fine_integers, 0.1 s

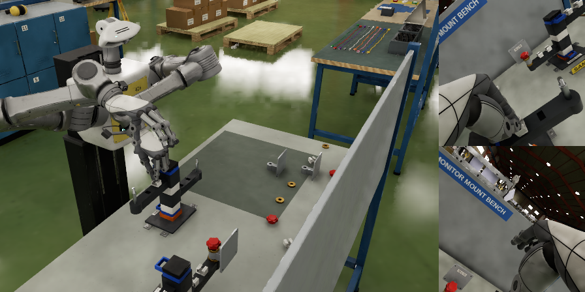R 583 -408 437, 45 -6 -89, 89 1 45, 104, tips 9 -10 133, 25 112 135, 6 113 135, -11 113 131. L 447 -261 209, 7 1 -100, -100 -2 -7, 0, tips 18 -46 133, 18 -55 135, 7 -47 78, -11 -44 69. Base. Camera 1174 -1084 940, -45 74 -50, 85 52 1
58328,-40754,43652,19445,19343,4025,10370,875,-1005,13305,2488,11231,13490,650,11274,13532,-1137,11319,13131,44660,-26061,20883,-22069,21524,-594,0,1780,-4567,13343,1807,-5495,13546,703,-4739,7801,-1063,-4367,6934,0,0,0

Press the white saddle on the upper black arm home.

58505,-40855,43533,19465,19353,4027,10370,877,-993,13308,2491,11222,13493,655,11266,13535,-1140,11305,13136,44795,-26060,19512,-22047,21513,-464,40,2580,-9567,9743,3107,-295,9346,703,-4739,7501,-1063,-4367,6634,6,6,-4
